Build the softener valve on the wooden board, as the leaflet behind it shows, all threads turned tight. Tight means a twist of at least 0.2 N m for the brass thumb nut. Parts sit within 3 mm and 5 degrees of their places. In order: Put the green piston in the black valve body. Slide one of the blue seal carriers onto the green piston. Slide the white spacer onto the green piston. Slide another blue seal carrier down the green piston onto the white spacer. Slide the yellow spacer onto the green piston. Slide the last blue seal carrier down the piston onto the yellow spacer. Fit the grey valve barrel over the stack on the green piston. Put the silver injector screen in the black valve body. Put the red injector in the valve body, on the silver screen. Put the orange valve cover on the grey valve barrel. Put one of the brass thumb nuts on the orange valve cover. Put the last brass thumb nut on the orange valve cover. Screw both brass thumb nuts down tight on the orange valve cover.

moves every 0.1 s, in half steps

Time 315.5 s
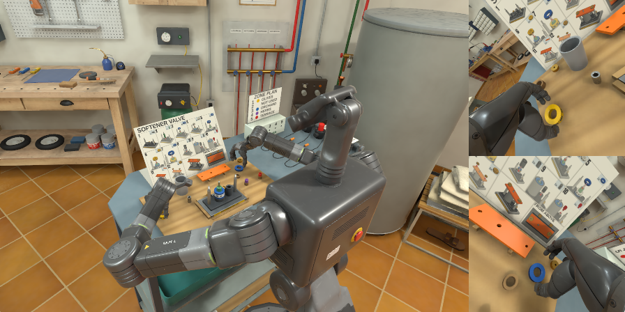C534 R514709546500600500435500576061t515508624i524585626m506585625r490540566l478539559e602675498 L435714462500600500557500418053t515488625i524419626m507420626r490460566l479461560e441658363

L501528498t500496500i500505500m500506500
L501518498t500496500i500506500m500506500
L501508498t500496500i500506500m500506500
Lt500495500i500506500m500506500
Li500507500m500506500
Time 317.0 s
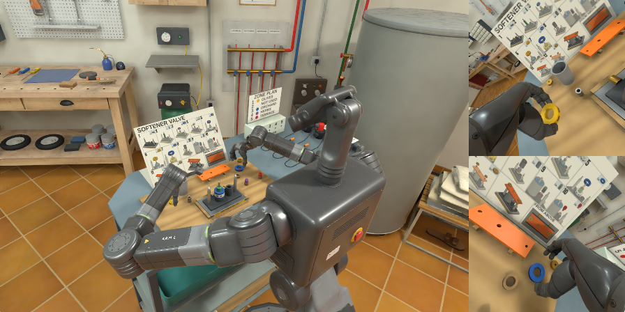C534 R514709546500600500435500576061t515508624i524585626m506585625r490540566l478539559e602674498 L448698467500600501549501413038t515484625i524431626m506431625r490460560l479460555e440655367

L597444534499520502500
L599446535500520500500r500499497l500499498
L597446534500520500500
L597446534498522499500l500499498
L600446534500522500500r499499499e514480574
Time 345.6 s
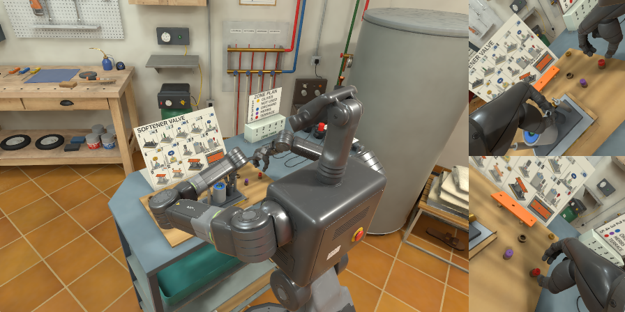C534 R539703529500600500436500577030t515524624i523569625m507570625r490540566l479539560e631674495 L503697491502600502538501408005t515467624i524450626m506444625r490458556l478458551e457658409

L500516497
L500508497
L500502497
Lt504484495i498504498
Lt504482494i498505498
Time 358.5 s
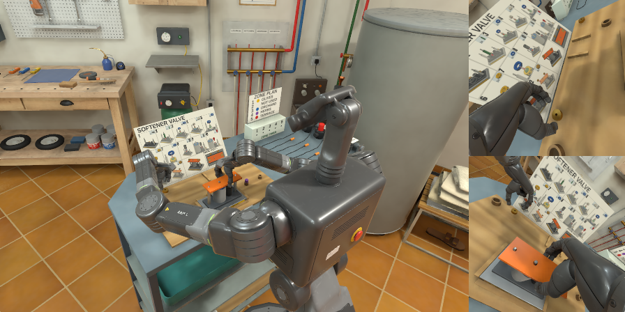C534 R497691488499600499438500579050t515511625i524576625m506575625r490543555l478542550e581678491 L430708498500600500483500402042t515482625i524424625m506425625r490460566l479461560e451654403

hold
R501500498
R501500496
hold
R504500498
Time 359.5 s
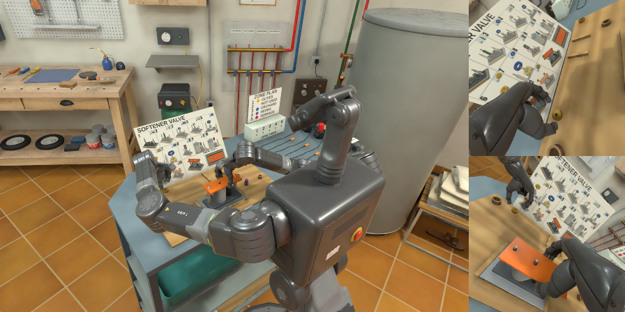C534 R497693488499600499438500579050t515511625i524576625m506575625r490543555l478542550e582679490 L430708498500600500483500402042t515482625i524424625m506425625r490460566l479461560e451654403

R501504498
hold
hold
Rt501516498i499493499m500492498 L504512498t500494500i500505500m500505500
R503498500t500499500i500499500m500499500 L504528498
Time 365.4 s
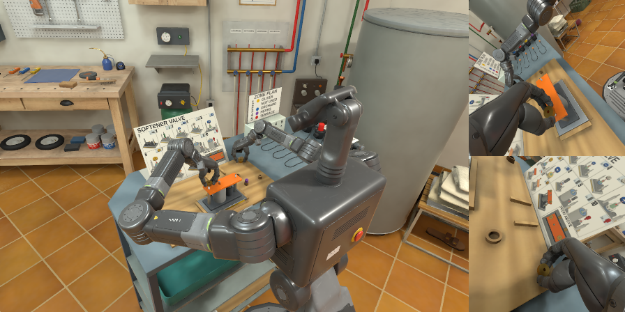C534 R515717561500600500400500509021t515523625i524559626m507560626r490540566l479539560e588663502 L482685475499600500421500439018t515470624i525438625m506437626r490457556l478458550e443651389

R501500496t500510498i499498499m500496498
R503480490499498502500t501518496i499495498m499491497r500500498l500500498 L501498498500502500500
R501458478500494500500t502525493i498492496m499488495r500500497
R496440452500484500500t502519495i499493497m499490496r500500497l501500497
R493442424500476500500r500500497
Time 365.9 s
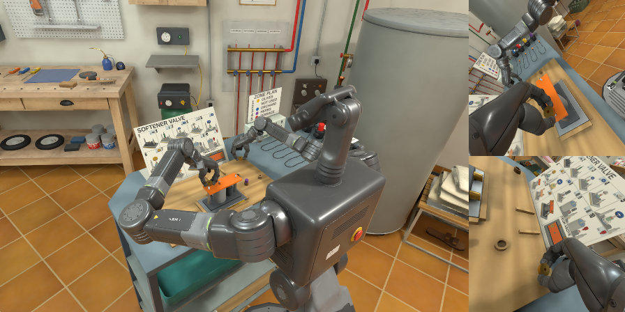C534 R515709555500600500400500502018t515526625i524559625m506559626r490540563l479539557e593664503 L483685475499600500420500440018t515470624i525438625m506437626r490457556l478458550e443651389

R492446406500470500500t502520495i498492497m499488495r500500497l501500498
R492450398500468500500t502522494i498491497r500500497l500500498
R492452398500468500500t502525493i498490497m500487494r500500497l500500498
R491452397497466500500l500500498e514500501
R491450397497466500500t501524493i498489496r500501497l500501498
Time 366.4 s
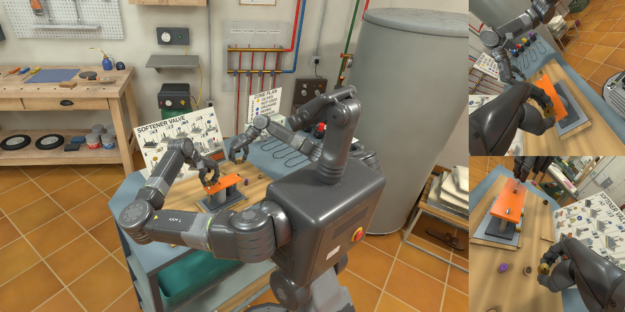C534 R512697530500600500403500474018t516526625i524559625m507559626r490540559l479540554e600667502 L482685475499600500420500439018t515470624i525438625m506437626r490457556l478458550e443651389

R491450397498466499500l500501498
R489450396500466500500 Lt503479493i497511496m499513494
R489450399500468500500
R491450397497468500500r499501499l500501499
R491454403498468499500
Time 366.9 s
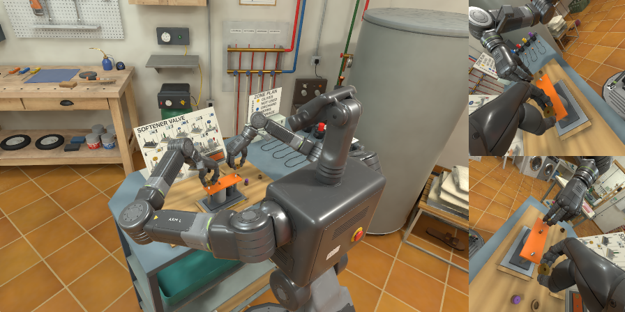C534 R510685504500600500415500448018t516526625i523559625m507559626r490541557l478541552e598666503 L482685475499600500420500440017t517470624i523438625m506437625r490457556l478458550e443651389

R493478427498476499500
R495500451500484500500r500502499 Lt500482494i499509497m500509496
R498510476 Lt499485496i499508498m500508497
hold
R503498500497500500500
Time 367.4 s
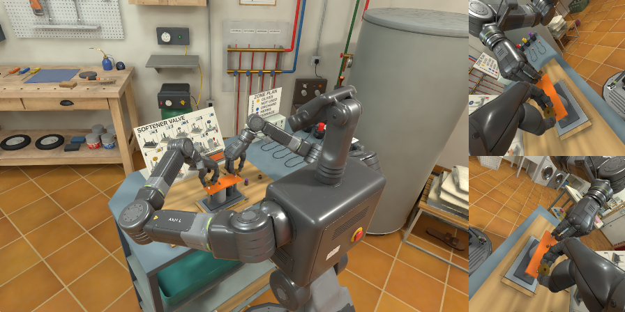C534 R509684495500600500420500439018t516526625i523559625m507559626r490543556l478542551e595667502 L482685475499600500420500440018t516471625i524438625m506437625r490457556l478458550e443651389

hold
R501498498500500500500
hold
hold
R501498498502500501500 L501498498503500500500
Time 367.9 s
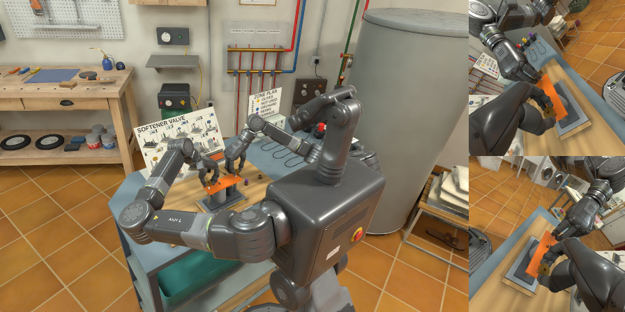C534 R509684495500600500421500439018t516526625i523559625m507559626r490543556l478542551e595667502 L482685475499600500420500440018t515471625i524439625m506437625r490457556l478458550e443651389

R501500498505500504500 L500500497504500501500
R501502496506500505500 L500502497506500499500
R501504496506500505500 L501506496506500499500
R501510496 L501510496504500501500
R501514498 L501514498
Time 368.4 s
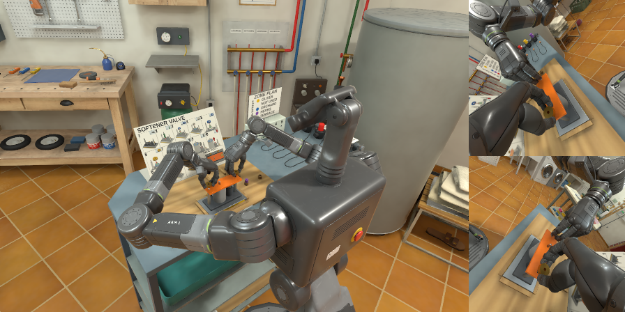C534 R508686495497600504420500439018t516526625i523559625m507559626r490543556l478542551e597668501 L482686475499600505420502440018t515471625i524438625m506437625r490457556l478458550e443652387

R501514498 L500514500
R500512500502500501500 L501514498t500483495
R501506498
L500500497t500482495i499508497m500509496
Lt501481494i498509497m500510496
Lt501479493i498510496m500511495
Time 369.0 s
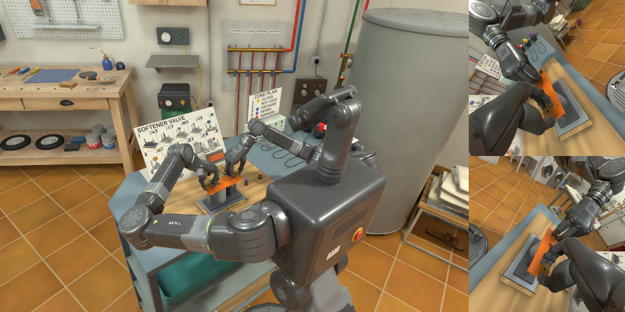C534 R509688495496600505420500439019t515525625i524559625m507560626r490543556l478542551e598670501 L482688475499600504420502440019t515471625i524437625m506436626r490457556l478458550e443653387

Li498511496m500512495
Rt500513497i499495498m499493497 Lt500489497i499505498m500506498
R501498498t501500500i500499500m500499500 L501498498t500501500i500500501m499500500
Rt500499500i500501500m500501500 Li500499500m500499500
Rt500499500i500502500m500502500 Lt500502500i500499500m500499500
R501498498t500499500i500502500 Lt500502500i500498500m500498500
Rt500498500i500503500m500503500 Lt500503500i500497500m500498500
R501494516497500498500t500496499i500507500m500509499r500498504l500499502 L501496483498500499500t500503500i500495500m500496500r500502504l500502503
R500490546494500495500t500498499m500507499l501497503 L504490455494500498500m500497500r500501504l500501503
R508490562492500494500t500501500i500505500r500498507l501498505 L498490440491500498500i500498500r500502507l501502506
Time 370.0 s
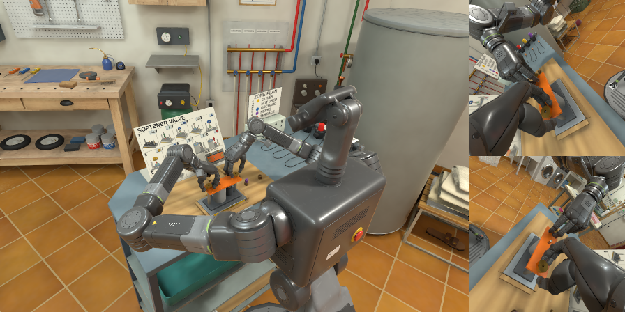C534 R508688499498600502421500439033t515521624i524570626m507568625r490541559l478540553e596668501 L483688471500600503420502440031t515475625i524432626m506427627r490458559l478459553e443653384

R521494559t500504500m499501500l500499503 L484494442l501501503
R538498536i499495499l500500502 L465498460m500507498r500500503
R551498512i499495499r500500502l500500502 L452498484m500506498r500500502l500500502
R557498485i500499500r500500502 L450498512m500501500r500500502
R552498462r500500502l501500502 L452496539r500500502
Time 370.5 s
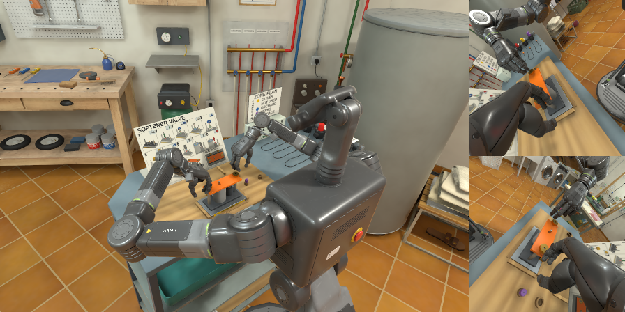C534 R517687506500600500420500439029t515524624i523568625m506569625r490540564l478539558e603667503 L474688464500600500420500440029t515476625i524431626m506432625r490459564l478460558e441652377

R537500445r500500502l501500502 L466498554r500500502l501500501e510492550
R517500438 L485498562l501500501e514490561
R494498445 L510498553e514494554
R469498461 L532498534l500501501
R451498488 L550498508
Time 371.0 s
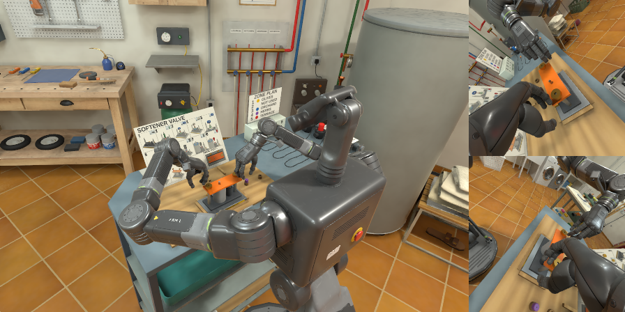C534 R520688493500600500420500439029t515524624i524569626m506569625r490540566l479539560e606670501 L472688477500600500420500440029t515476625i524431626m506431626r490459566l479461559e444651390

R443498515 L557498478
R451498538 L551498456
R462496559 L544500436
R489498560m499495499 L514498435i500506499
R513498555i499494499 L491502440i500502499m501507498
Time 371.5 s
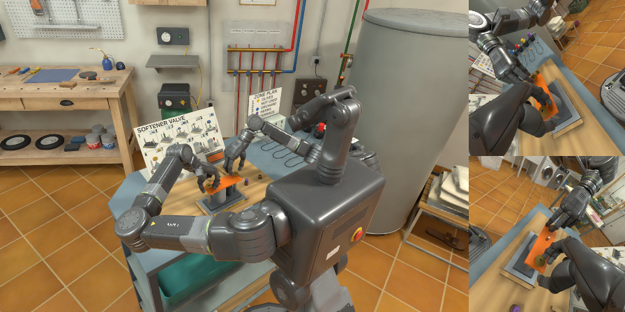C534 R509687502500600500421500439033t515525624i525576626m506569625r490540566l479539560e595667502 L482687468500600500420500440033t515476625i524431626m506424627r490459566l478461560e442653383

R536498538i499491499m500499500 L466500459m500509498
R552500514i499491498 L451498485m500506498
R557500488i500498499 L450498512m500501500
R554500463i500501500 L452498536m500499500e504490531
R540498445i500502501 L466498554t500499500
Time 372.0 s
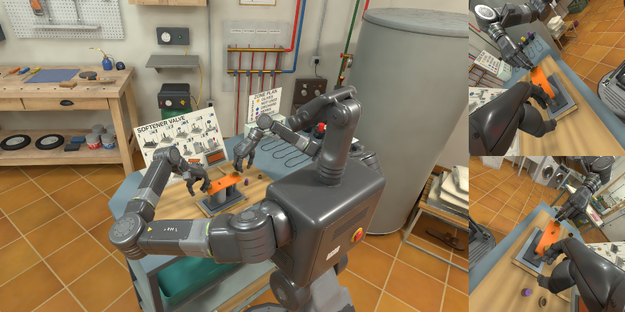C534 R520688504500600500420500439028t515525624i524567625m506569625r490540566l479539560e606668502 L471688467500600500420500440029t515476625i524432625m506433625r490459566l478461560e441652379

R519498439 L484498561m500499500
R493500447 L511500551m500499500
R469500461 L532498534
R451498488 L550498508
R443496515 L557498478
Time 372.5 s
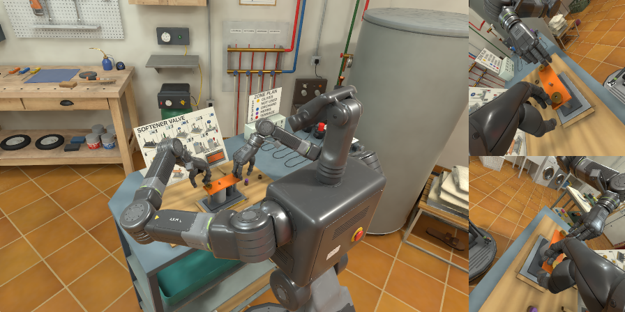C534 R517688493500600500421500439029t515525624i523568626m506569625r490540566l479539560e604670501 L474688477500600500420500440029t515475625i524432625m506431625r490459566l478461560e444652390

R448496538 L553498457
R463496558 L544500436i501501500
R489498560m499495498 L514498435i500505500e483496447
R515498557m500499499 L491500440m500506499
R535498540i499492498 L465500460m500508498
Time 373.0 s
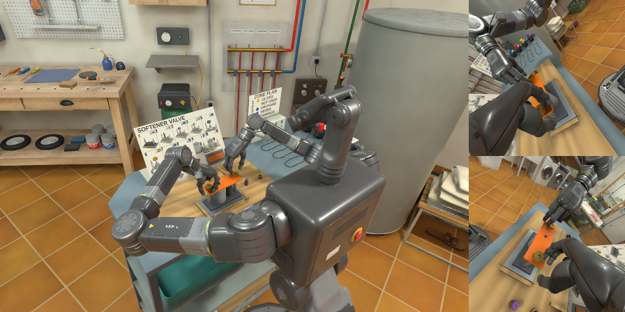C534 R510688505500600500421500439031t515525624i524575626m506568625r490540566l479539560e596667502 L481688465500600500420500440030t515475625i524431626m506428626r490459566l478461560e441652380

R552500515i500491498 L451500485m500505499
R558500487i500498500 L449498511m500501500
R554500463i500501501e557508498 L454498538m500499500
R539498446 L469496554
R517498438i500501500 L484498561
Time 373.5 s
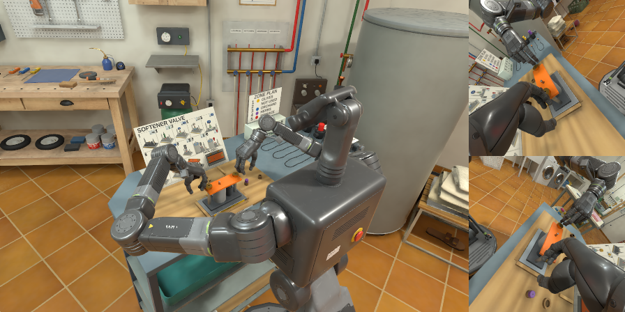C534 R521688502500600501420500439028t515525624i524568626m506569625r490540566l479539560e608668502 L470688468500600500420500440028t515475625i524432626m506432625r490459566l478461560e441651382

R493498447 L508498552
R469498461 L532498534
R448498486 L553498510
R436498509 L567498485
R445498519 L557498475
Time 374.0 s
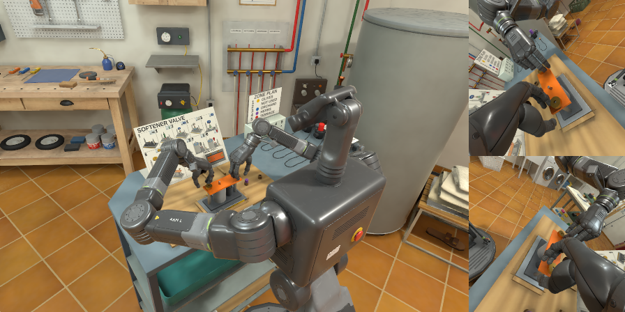C534 R513688494500600500421500439029t515525624i524569625m507570625r490540566l479539560e600669501 L478688477500600500421500439029t515475625i523431626m506431625r490459566l478461560e444652390

R471498515m499499500 L534500478i501500500
Li501501499
R501498498
hold
hold
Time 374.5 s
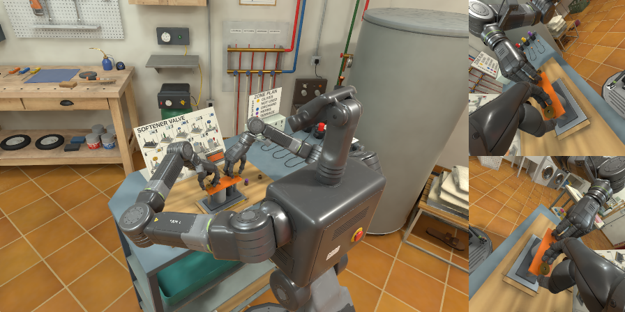C534 R509688496500600500421500439029t515525624i524569625m506569625r490540566l479539560e597669501 L482688475500600500420500440029t515475625i524431625m506431625r490459566l478461560e444653389

hold
hold
R503498500
hold
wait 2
R498498526500498500500 L505498474500498500500e491494478
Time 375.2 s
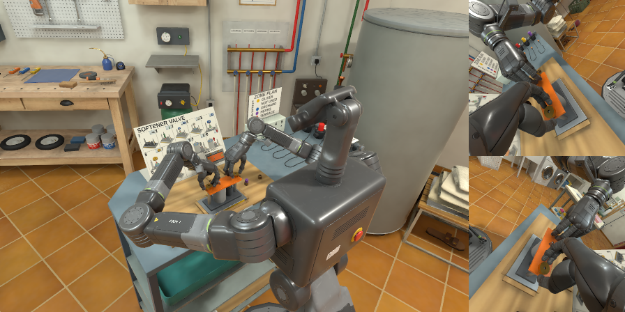C534 R509688496500600500421500439029t515525624i524569625m506569625r490540566l479539560e597669501 L482688474500600500420500440029t515475625i524431625m506431625r490459566l478461560e444653389

R497496550 L507496448
R503496555 L499496439
R516498548i499494499 L486500449m500505499
R534498531i499493499 L470500467m500507499
R545498514 L461498485m500502500
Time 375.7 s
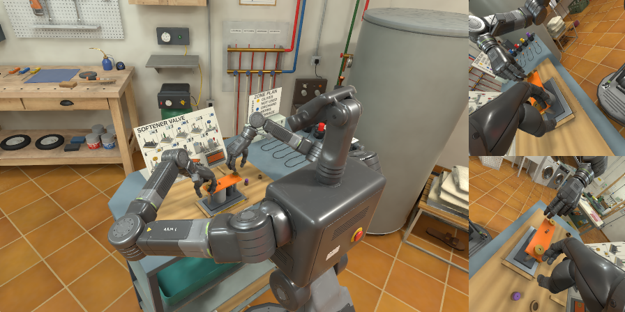C534 R513688507500600500421500439029t515525624i523568625m506569625r490540566l479539560e597666503 L478688463500600500421500439028t515475625i524431625m506432625r490459566l478461560e441652377

R550498493i501500500 L454498505
R548498474i500501500 L457498523m500499500
R541498456i500501500 L463498542
R530500445 L473498555
R510500444 L493498555
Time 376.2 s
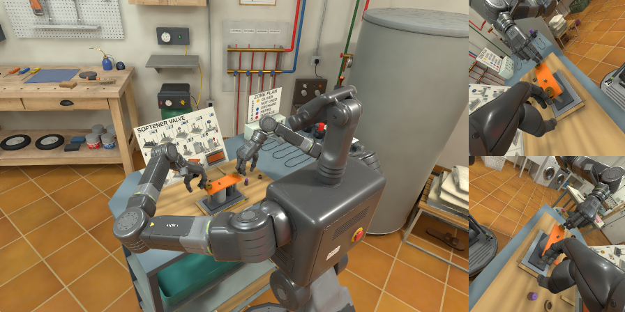C534 R522688499500600501421500439029t515525624i523569625m506569625r490540566l479539560e608669502 L469688472501600500421500439029t515475625i524431625m506431625r490459566l478461560e442652383

R490498450 L512498547
R471496465 L531498529
R458498486 L543498510e503494515
R450498510 L549498485e496498492
R451498528 L551496466i499500501
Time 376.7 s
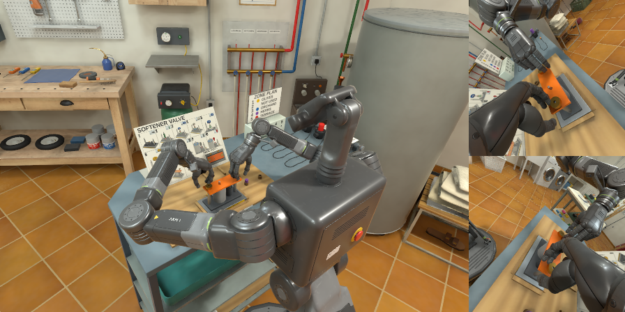C534 R513688494500600500421500438030t515525624i523569625m507572626r490540566l479539560e602670501 L477688477500600501421500438030t515475625i523428625m506431625r490459566l478461560e443651389

R458496548 L547500448500500500500
R476498555m499495499 L529500442
R497498553 L508500443i500504499
R515498549i499493499 L488500450i500501500m500507499
R534500534i499492499 L468500466m500507499
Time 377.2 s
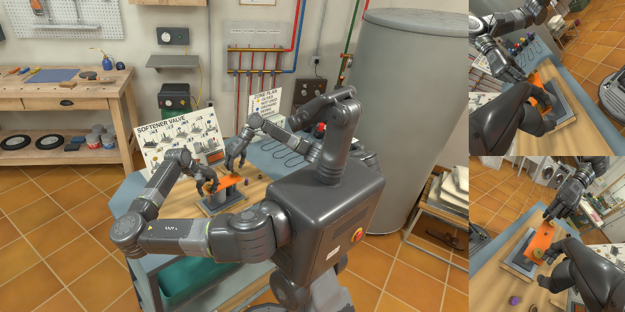C534 R510688507500600500421500439029t515525624i524569625m506569625r490540566l479539560e596666502 L481688464499600501421500438029t515475625i523432626m506431626r490459566l478461560e441652379

R545500517 L459498484m500503499
R550500493i501500500 L454498505m500500499
R549498475i501502500 L455498523m500498500
R541498456i500502500 L463498542
R529498446 L474498553
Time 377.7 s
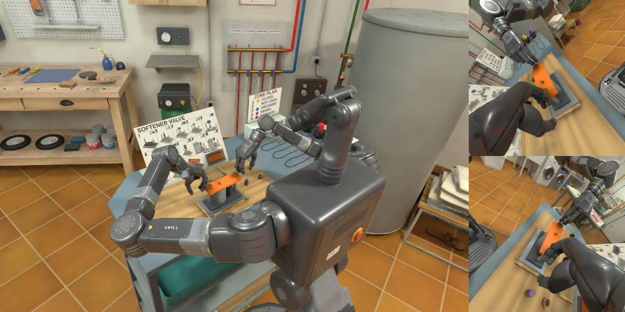C534 R521688502500600500421500439029t515525624i524569625m506568625r490540566l479539560e607668502 L470688469500600500421500438029t515475625i523431626m507431625r490459566l478461560e441652380

R511498443 L493498555
R492500451 L510498546
R473498467 L531498529e509494532
R458498486 L543498510
R450498510 L551498486
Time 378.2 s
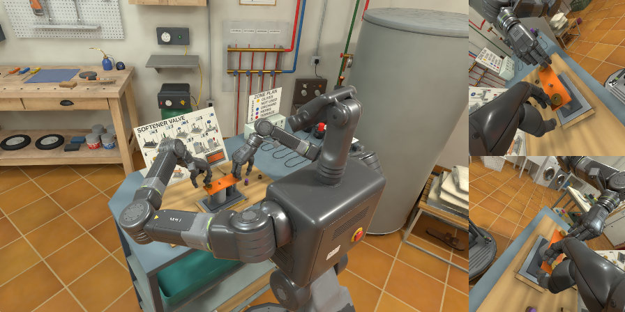C534 R516688493500600500421500438028t515525624i523569625m506568625r490540566l479539560e604670501 L475688477499600500421500438029t515475625i523431626m507431625r490459566l478461560e444651390

R451498528 L551498466
R458496548m499500500 L544500448i501500499
R475498556m499495499 L528500441i501505498
R496498555 L508500443
R516498548i499493499m500499500 L488500450m500507499
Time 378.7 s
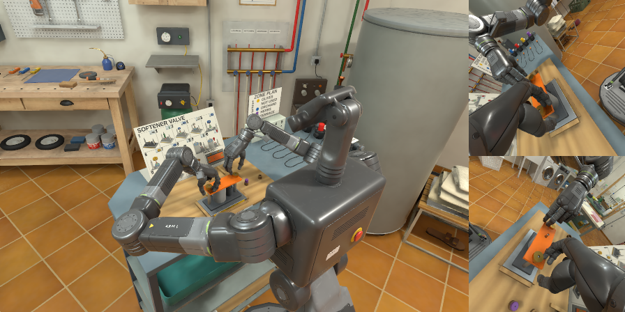C534 R509688505500600500421500438030t515525624i524572626m506568625r490540566l479539560e595667502 L482688466499600501421500438030t515475625i523432625m507429626r490459566l478461560e441652381

R533498533i499492499 L468500466i500499501m499507499
R545498514i500497500 L459498484m500502500
R550500493i501500500 L455498506
R549500475i500501500 L456498524m500499500
R541500456 L463498542m500499500
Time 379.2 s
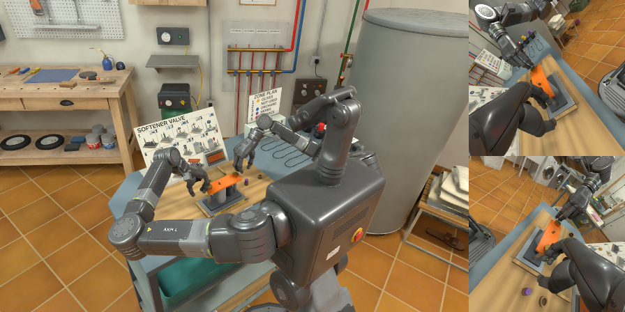C534 R520688504500600500421500439028t515525624i524568625m506568625r490540566l479539560e604668502 L471688466500600500421500438029t515475625i523431626m506432625r490459566l478461560e440652377

R530498445i500501500e536506495 L474498553e511490551
R510498444 L491498554
R492498451 L510498546
R473498467 L531498529
R457498484 L544498511
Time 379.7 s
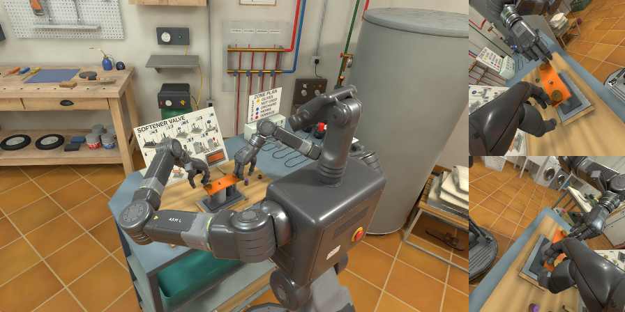C534 R519688493500600500421500439029t515525624i524569625m506568625r490540566l479539560e607670501 L473688478500600500421500439029t515475625i523431626m506431625r490459566l478461560e443651389

R445498506 L556498490
R442498516 L558498477
R460496520m499500500 L541500479
R484498511 L517500488i501503499
Li500501500
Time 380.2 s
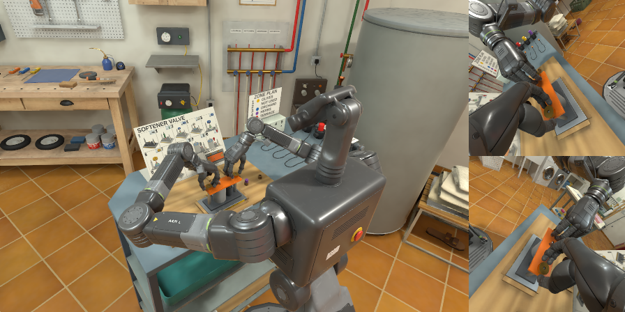C534 R509688496500600500421500439029t515525624i524569625m506569625r490540566l479539560e596668501 L482689475500600500421500438028t515475625i524432625m506431625r490459566l478461560e444652388

hold
hold
hold
R499498524 L502496474
R499496547 L505494451
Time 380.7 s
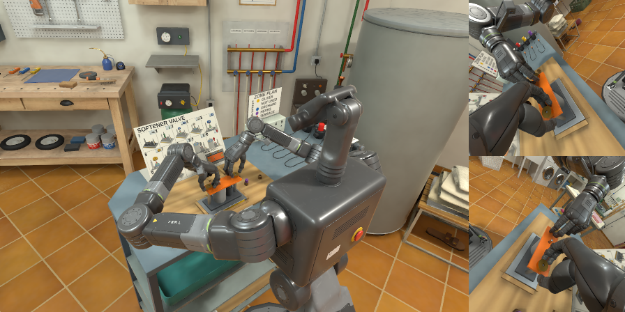C534 R509688499500600500421500438031t515525624i525572626m506569625r490540566l479539560e596668501 L482688472500600501421500438030t515475625i523431626m506428626r490459566l478461560e443652387

R506494555 L497496442
R518496549i499494500 L486498446
R533498533i499492499 L470498464m499507498
R545500514 L461498485
R549500492i500499500 L457500507m500501500e497490500
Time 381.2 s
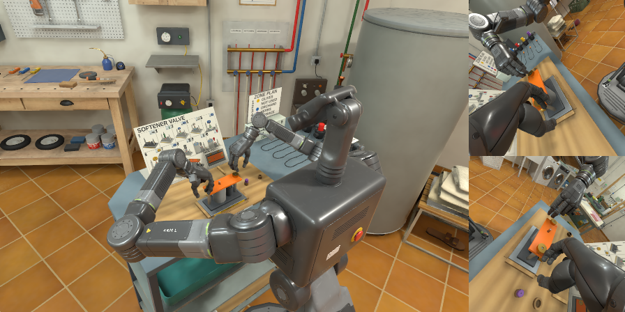C534 R515688508500600500421500439028t515525624i524567625m506569625r490540566l479539560e600666503 L476688463500600501421500438028t515475625i523431626m506432625r490459566l478461560e440652376

R549498475i500501500 L456500524m500499501
R541498456 L463498542
R530498445i500501500 L474496553m500499500
R511498443 L491496554
R490498450 L510498546
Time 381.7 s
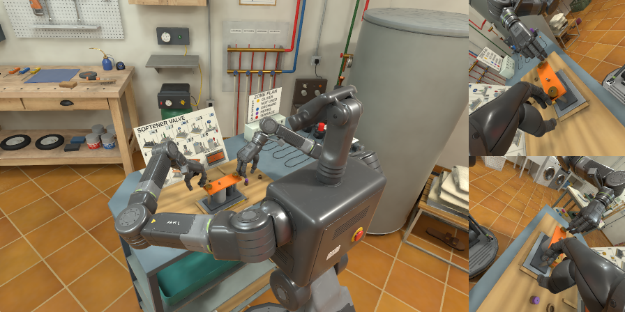C534 R522688496500600501421500439029t515525624i524568625m506569625r490540566l479539560e609669501 L469688475500600500421500439029t515475625i523431626m506431626r490459566l478461560e442651385

R470498467 L531498529
R457498484 L544498511
R450498510 L551498486
R451498528 L551500466
R461498548 L543500450
